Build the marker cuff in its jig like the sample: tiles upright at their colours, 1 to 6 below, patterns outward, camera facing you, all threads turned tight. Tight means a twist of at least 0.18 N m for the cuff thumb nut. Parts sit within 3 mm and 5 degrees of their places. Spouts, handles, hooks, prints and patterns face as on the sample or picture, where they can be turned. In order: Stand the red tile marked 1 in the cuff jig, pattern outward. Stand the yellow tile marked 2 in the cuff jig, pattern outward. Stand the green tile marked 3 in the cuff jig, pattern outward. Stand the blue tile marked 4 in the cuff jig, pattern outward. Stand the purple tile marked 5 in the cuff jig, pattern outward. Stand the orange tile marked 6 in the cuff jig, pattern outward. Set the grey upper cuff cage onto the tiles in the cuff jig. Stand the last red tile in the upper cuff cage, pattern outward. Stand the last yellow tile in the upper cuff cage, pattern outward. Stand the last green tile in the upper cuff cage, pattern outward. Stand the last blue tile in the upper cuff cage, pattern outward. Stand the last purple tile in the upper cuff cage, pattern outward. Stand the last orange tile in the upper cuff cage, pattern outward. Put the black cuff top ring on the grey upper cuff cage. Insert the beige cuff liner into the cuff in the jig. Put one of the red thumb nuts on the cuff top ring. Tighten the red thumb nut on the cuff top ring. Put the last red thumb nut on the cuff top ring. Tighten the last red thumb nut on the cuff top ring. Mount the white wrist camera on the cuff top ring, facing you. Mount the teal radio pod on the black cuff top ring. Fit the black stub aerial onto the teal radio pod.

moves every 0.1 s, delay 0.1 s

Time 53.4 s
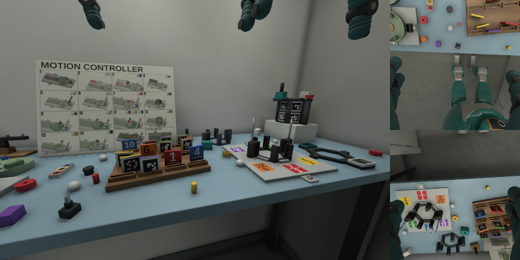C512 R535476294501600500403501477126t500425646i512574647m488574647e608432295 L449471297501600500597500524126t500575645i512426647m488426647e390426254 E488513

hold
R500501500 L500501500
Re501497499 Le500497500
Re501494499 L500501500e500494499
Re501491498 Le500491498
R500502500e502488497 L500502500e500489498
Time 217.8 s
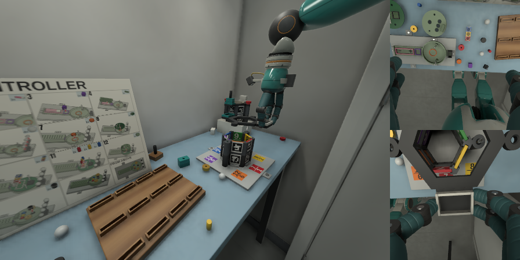C521 R551531350501600500574499567038t500472645i512528647m488528646e608445310 L418491263500600500574500568126t500575645i512426647m488426647e396431192 E458521

R497511497
R499504499500499501500
R500500500
hold
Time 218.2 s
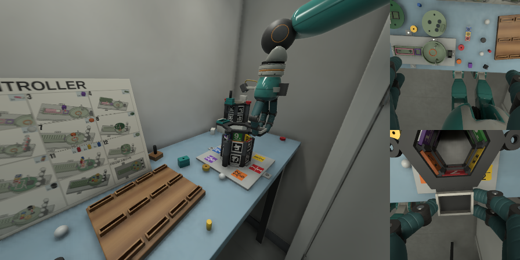C521 R548535347501600500574499567038t500472645i512528647m488528646e607447313 L418491263500600500574500568126t500575645i512426647m488426647e396431192 E458521

hold
hold
R500502500501500501500
R500504500502501501500
R501505500502501500500
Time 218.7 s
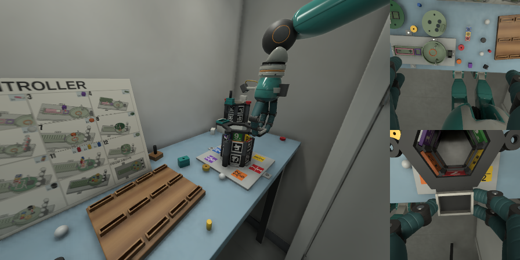C521 R548536348500600501574499567038t500472645i512528647m488528646e607447312 L418491263501600500574500568126t500575645i512426647m488426647e396431192 E458521

R501505500
R500505500
R500505500
R500505500
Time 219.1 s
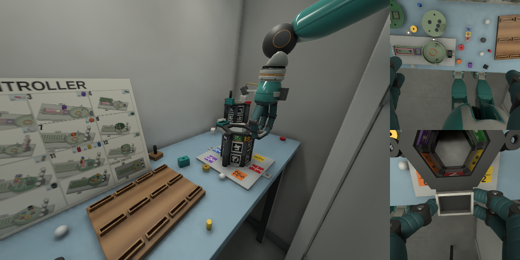C521 R548538348500600502575498567038t500472645i512528647m488528646e607447313 L418491263501600500574500568126t500575645i512426647m488426647e396431192 E458521

R500505500
R500505500
R500505500
R500505500
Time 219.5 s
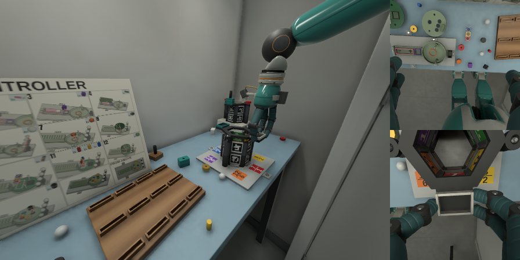C521 R548540348500600502574498567038t500472645i512528647m488528646e606448313 L418491263501600500574500568126t500575645i512426647m488426647e396431192 E458521

R500504500
R500504500
R500505500
hold
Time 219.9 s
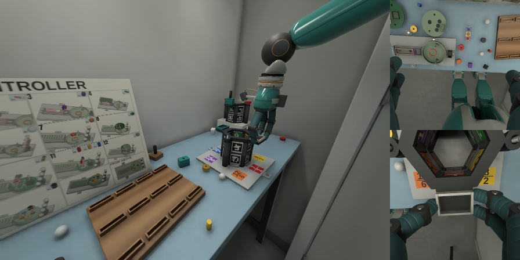C521 R548542348500600502574498567038t500472645i512528647m488528646e606449314 L418491263501600500574500568126t500575645i512426647m488426647e396431192 E458521

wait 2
Rt500518494i500485496m500485496
Rt500501500i500499500m500499500
Rt500499500i500501500m500501500
Rt500498500i500503500m500503500
Rt500497500i500503500m500503500
Rt500496500i500505500m500505500
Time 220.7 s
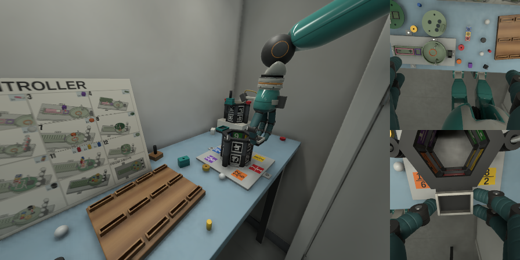C521 R548543348500600502574498567044t500469645i512530647m488530647e606449314 L418491263501600500574500568126t500575645i512426647m488426647e396431192 E458521

Rt500496500
hold
Rm500501500
hold
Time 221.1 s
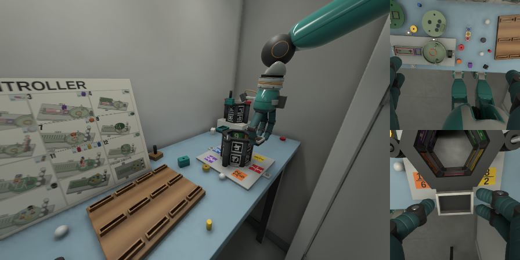C521 R548543348500600503574498567052t500465645i512534647m488534646e606449314 L418491263501600500574500568126t500575645i512426647m488426647e396431192 E458521

R500496500
R500490500
R500485500
R500484500
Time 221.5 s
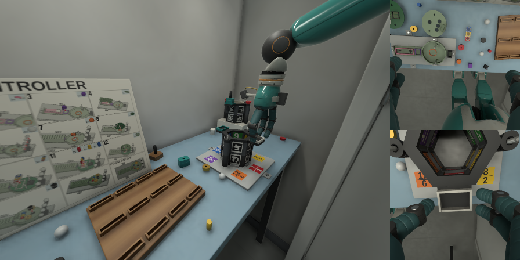C521 R548540348500600503575498567052t500465645i512535647m488534646e606448314 L418491263501600500574500568126t500575645i512426647m488426647e396431192 E458521

R500489500
R500495500
hold
R500500500
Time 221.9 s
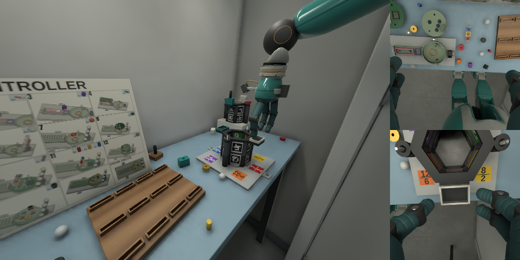C521 R548536348500600502575498567052t500465645i512535647m488534646e607447312 L418491263501600500574500568126t500575645i512426647m488426647e396431192 E458521

hold
R500495500
R500485499500499500500
R498472497
R496461495500498500500
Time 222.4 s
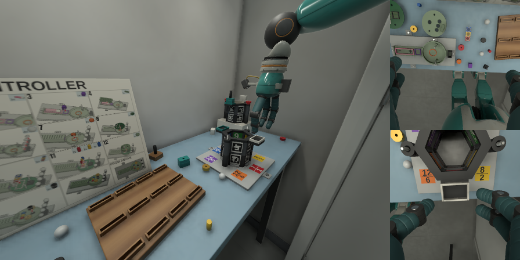C521 R548531347500600502574498567052t500465645i512535647m488534646e608446311 L418491263501600500574500568126t500575645i512426647m488426647e396431192 E458521

R492455491500495500500
R488453485500492499500e503498496
R483457479500490499500
R477462474500487499500
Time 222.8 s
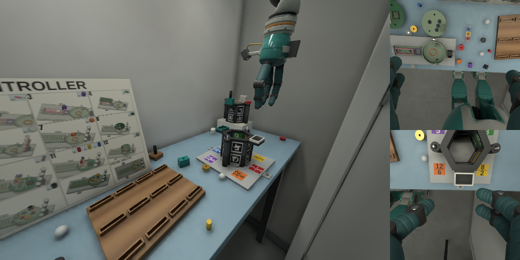C521 R543511342500600503568498574052t500465645i512535647m488534646e610443308 L418491263501600500574500568126t500575645i512426647m488426647e396431192 E458521

R473469470499485499500
R470476467499484499500
R469482465499482499500
R467487463499481499500
